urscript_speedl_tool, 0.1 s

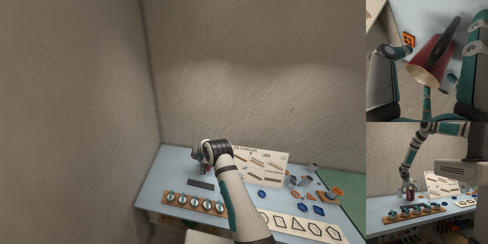R 217 915 662, 48 81 34, -58 0 82, 103, tips 0 -60 147, 112 -36 130, 35 48 146, -35 48 146, -113 -36 129. Base. Camera 1854, 0 59 81, 100 0 0

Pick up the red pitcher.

speedl(in_tool([0.046, -0.004, 0.063, 0.00, 0.00, 0.00]), a=5)
rq_move(88)
set_thumb([0.000, 0.000, 0.000])
set_index([0.000, 0.000, 0.000])
set_middle([0.000, 0.000, 0.000])
set_ring([0.000, 0.000, 0.000])
set_little([0.000, 0.000, 0.000])
set_base([0.000, 0.000, 0.00])
